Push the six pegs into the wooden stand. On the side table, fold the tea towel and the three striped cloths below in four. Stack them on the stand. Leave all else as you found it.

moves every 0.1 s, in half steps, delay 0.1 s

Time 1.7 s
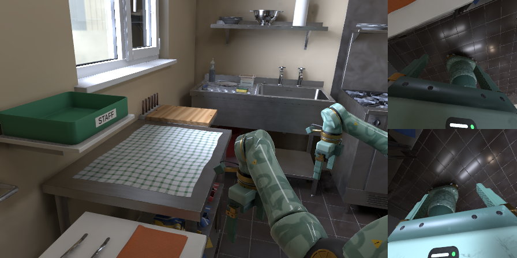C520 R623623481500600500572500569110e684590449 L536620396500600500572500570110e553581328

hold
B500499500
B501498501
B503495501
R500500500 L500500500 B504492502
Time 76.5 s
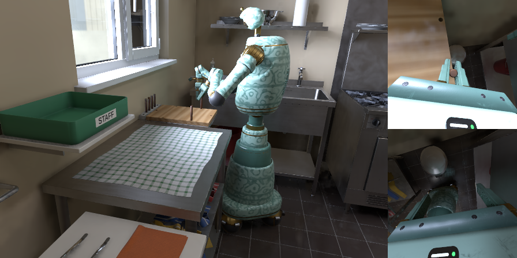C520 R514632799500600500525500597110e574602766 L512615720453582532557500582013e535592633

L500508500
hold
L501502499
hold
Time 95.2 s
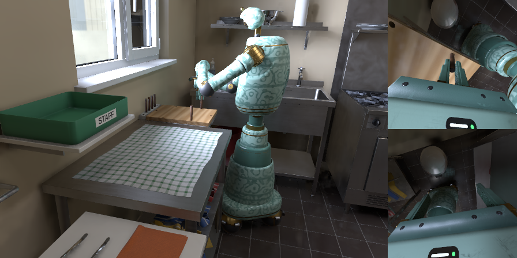C520 R514632800500600500525500597110e574602766 L516615718500600504600500498013e521581647

L500508497499536501500e500498497
L497508497500534500500
L497508497499532501500
L500508497499528501500
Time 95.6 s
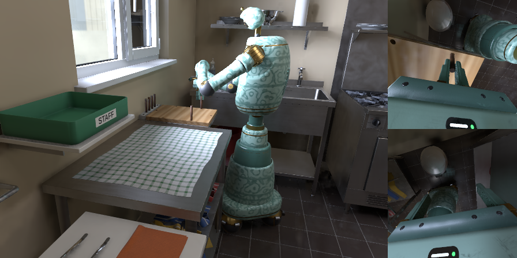C520 R514632799500600500525500597110e574601766 L516615718502600504596500473013e521581646

L500508497499522501500
L500508497499516501500
L499508499499510501500
hold
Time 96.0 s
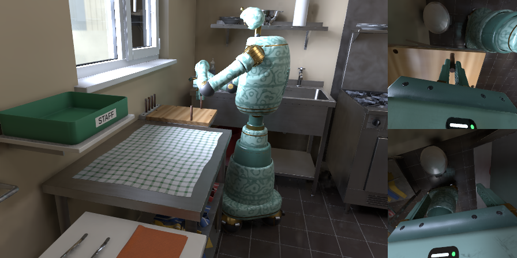C520 R514632800500600500525500597110e574602766 L517615718502600504592500460013e522582647

hold
L499504499
L500500497
hold
hold
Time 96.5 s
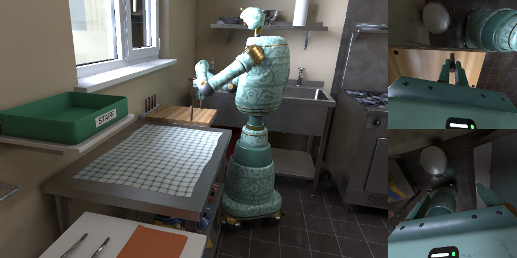C520 R514632800500600500525500597110e574602766 L516615718502600504591500459013e521581647

L499500499
hold
L499500499499500501509
hold
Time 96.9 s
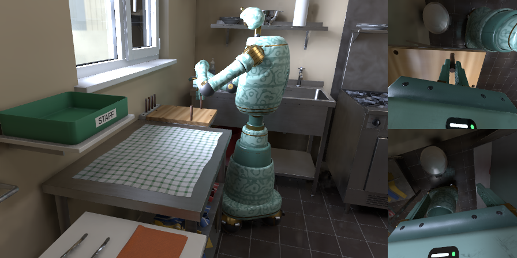C520 R514632800500600500525500597110e574601766 L516615718502600504591500459013e522581647

hold
hold
L500500500500500500509
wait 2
L500498500
L500496500
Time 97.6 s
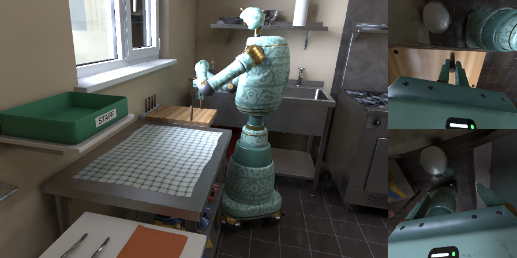C520 R514632799500600500525500597110e574601766 L516615717502600503591500459014e521581647

L500494500
L500494500
hold
hold
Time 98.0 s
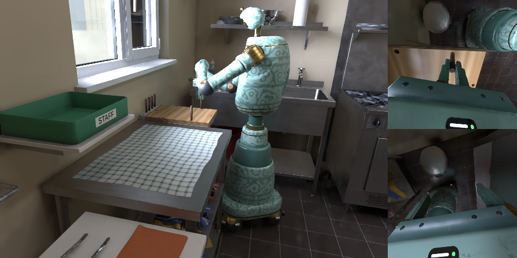C520 R514632799500600500525500597110e574601766 L516614717502600503591500459014e521580647

hold
L503500500500500500490
L503502500
L500506500
L500508500
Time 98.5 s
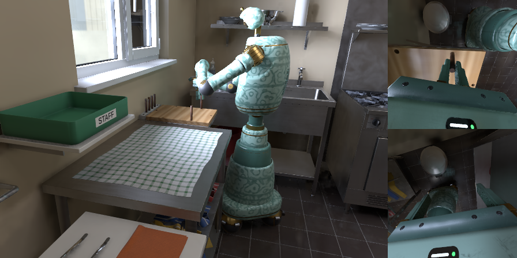C520 R514632799500600500525500597110e574601766 L516614717502600503591500459013e521580647

L500506500
L500508500
L500510500
hold
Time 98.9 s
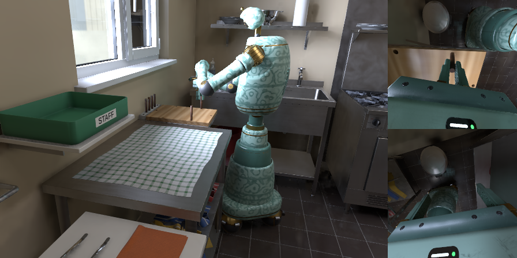C520 R514632799500600500525500597110e574601766 L516615717502600503591500459013e521581647

hold
L500506500
L500502500
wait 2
L500502500501500501523
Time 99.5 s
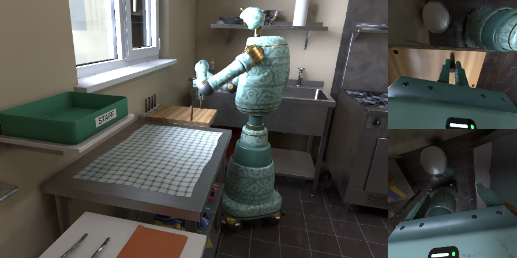C520 R514632800500600500525500597110e574602766 L516615717502600503591499459013e521581647

hold
hold
hold
L503498500
